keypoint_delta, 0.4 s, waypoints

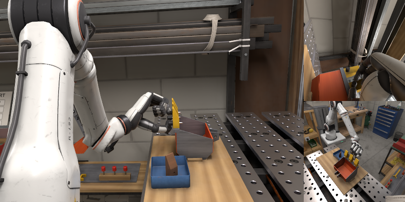R 62 280 857, 92 31 23, 2 -64 77, 11, tips 24 43 154, 25 90 156, 9 62 100, -14 58 88, -30 55 79. Base. Camera 1373, -1 24 97, 100 5 0

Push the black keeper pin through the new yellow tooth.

R475509491499497504499503497t500500500i500500500m499500505r500500505l501500504 B500500500
